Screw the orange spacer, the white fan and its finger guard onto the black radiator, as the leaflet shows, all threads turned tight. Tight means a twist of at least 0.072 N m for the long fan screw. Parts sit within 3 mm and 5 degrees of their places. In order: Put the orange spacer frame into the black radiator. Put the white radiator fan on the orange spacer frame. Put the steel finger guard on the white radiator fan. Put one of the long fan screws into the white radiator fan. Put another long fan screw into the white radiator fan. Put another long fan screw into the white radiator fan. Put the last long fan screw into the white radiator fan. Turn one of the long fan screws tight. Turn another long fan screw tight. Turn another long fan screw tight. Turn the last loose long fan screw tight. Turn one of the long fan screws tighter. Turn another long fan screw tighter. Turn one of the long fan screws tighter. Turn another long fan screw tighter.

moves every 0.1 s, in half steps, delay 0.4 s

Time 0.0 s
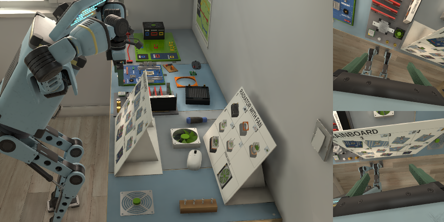C532 R456677588501600500524499403110e401639538 L444694663500600501524501403110e431656737

hold
R500496500 L500496500
R498488501e510502492 L500486500e505502496
R498476501e515496488 L500474500e509500494
R499464498e513484489 L500466500e506488493
R499456498500500500500e509472494 L500456500e502476493
R498446501e506464498 L498446501499500498500e499470492
R498450501e504462499 L497450499e498468494
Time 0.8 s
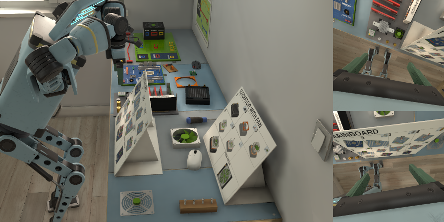C532 R456675588501600500524499403110e401639538 L444692663500600501524501403110e432656736

R500456500e502462499 L500454500e496464495
R500462500499500498500e499464498 L500460500e496466495
R500460500e497462499 L500462500502500499500e496466495
R500460500e497460499 L500462500e494464496
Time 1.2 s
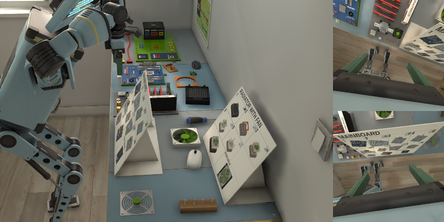C532 R455664588501600500524499403110e403634536 L444681663501600501524500403110e432652735

R500458500e497458499 L499458498e494464496
R500458500502500499500e497458499 L500456500e493462498
R500458500e496456500 L500458500e491460499
R498460501e496454500 L498460501e489460500
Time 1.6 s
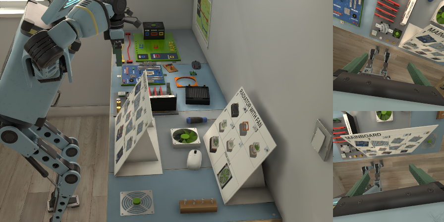C532 R455655587502600499524499403110e403625536 L444672663501600501524501403110e431644734

R498458501e494450500 L498458501e488458498
R500456500e493448503 L500454500e486456497
R500460500e494450502 L500460500e486460497
R500462500e494450502 L500464500e484462498
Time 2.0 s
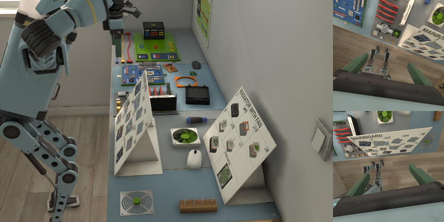C532 R455646587502600500524500403110e403616536 L444662663501600501524501403110e430635733

R502466499e493448503 L502466499e482464498
R504478500498500501500e495452504 L504478500e482470498
R505492502499500503500e501470504 L504494500499500503500e489488500
R505504502e505492502 L504504500e498504501
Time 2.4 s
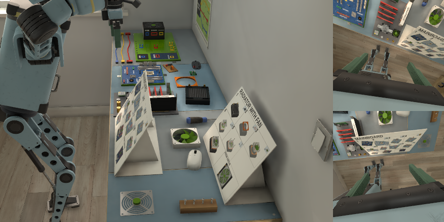C532 R455636588502600500524500403110e402605537 L443653663501600501524501403110e427626732

Re504504500
hold
hold
R497496499500500500500
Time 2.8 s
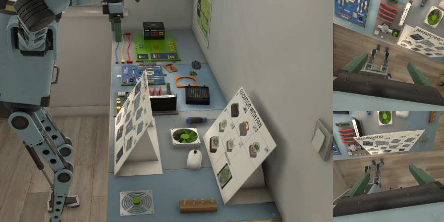C532 R456633588501600500524499403110e401595538 L444650663500600501524501403110e423620732

R500498500 B501499498
B503497491
B507493479
B512489466
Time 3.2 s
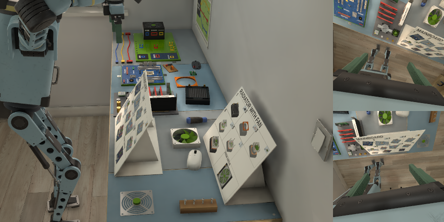C532 R456633588501600500524499403110e401596537 L444650663500600501524501403110e424621732

B516484455
B519481445
B522478437
B524476431
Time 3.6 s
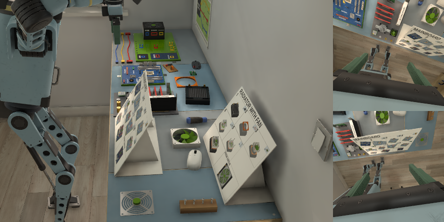C532 R455633582501600499520499402110e399595535 L447650658500600501519501402110e428621729

B525474427
B525473424
B525473424
B525474427
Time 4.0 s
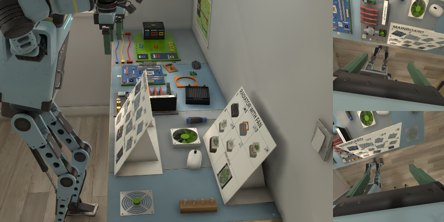C532 R451633558501600499502499400110e389595523 L456650635500600501502501400110e448621709

B523476432
B521479438
B519481445
B515485455
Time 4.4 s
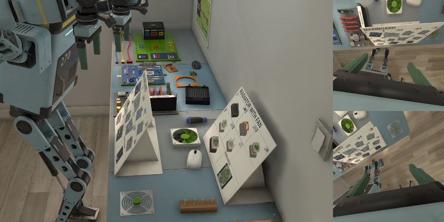C532 R439633529500600500479500402110e370596509 L461650602500600501479501402110e470621677

B511489467
B507493479
B504497491
hold
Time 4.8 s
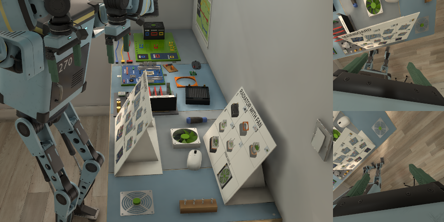C532 R426633510500600500463500407110e352596501 L460650578500600501463501407110e483621646

hold
hold
hold
hold
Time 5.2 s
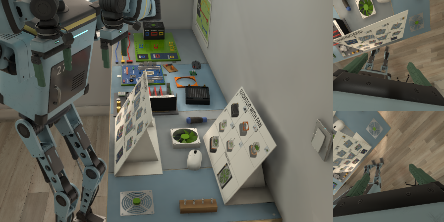C532 R419633502500600499457500410110e345595498 L458650568500600501457501410110e486621634

hold
hold
hold
R500500500e497488510
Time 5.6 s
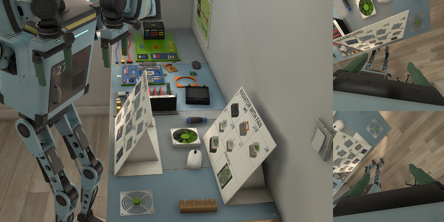C532 R419633503500600499457499410110e345595499 L458650569500600501457501410110e486621635

Re494474522
Re494468531
Re496468532
Re496470532 L500500500500500500470
R496504495 L503502506500498500500e503492511
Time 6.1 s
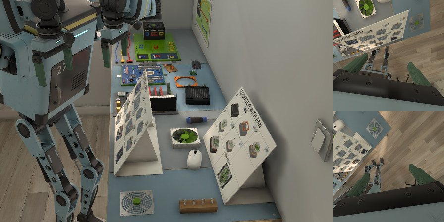C532 R419633503500600499457500410110e345594499 L458650569500600501457501410110e486621635

R489516491 L508512518500494500500e511484529
R478530483e477538471 L519520540500486500500e519474556
R466548474e467556461 L529534562500478500500e526468581
R456562464 L535540577500472500500e530478595
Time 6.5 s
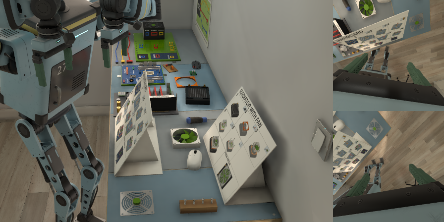C532 R419633503500600500457500410110e344588506 L458650569500600501457501410102e486621635

R447572459 L539546586500468500500e535506597
R446574458e448576473 L541548590500466500500e532522598
R446576458499502502500e448574482 L543548591502466501500e527528600
R447572459e451572489 L540546589502468501500e519528598
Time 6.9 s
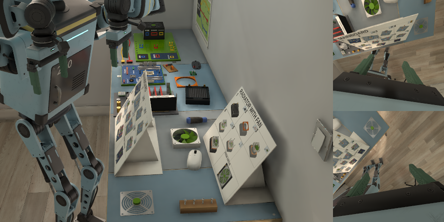C532 R415640499500600500457500410110e339594501 L462654577501600501466501406080e490616646

R448572462e453554501 L539546586500470500500e513530595
R448570462e454526518 L538544583500470500500e506530595
R445572460e456508526 L541548587502470501500e498532598
R448570462 L542548588500468500500
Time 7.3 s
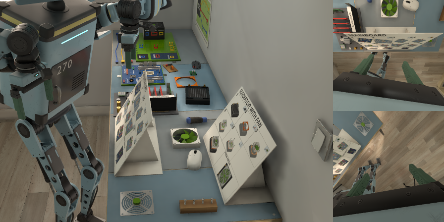C532 R404656490501600500457500410110e328611495 L471665596500600500491500400080e496619668

R453566465 L541548590500468500500
R464552471 L543548591502468501500
R475532479 L543548591502468501500
R489520491 L541548590500466500500
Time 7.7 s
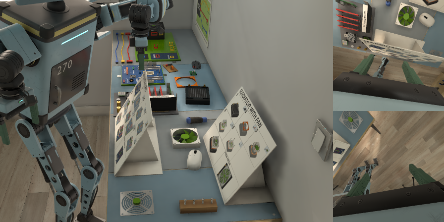C532 R393672482500600500457500410110e318619498 L479675616500600500514501401080e498626690

R505516503 L541550590501466498500
R522520514 L543548591501468498500
R536532522 L543548591500468500500
R548544529 L541548590500468500500
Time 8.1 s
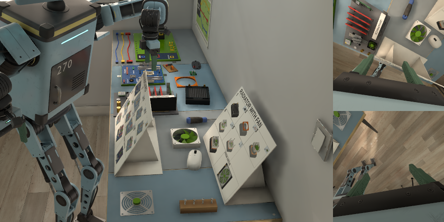C532 R385684475500600500457500410110e314617501 L488686636499600500538501407080e492635712

R558552535 L541548590500468500500
R564556538 L542548588501468498500
R563558540 L544548589501468498500
R559556538 L543548591500468500500
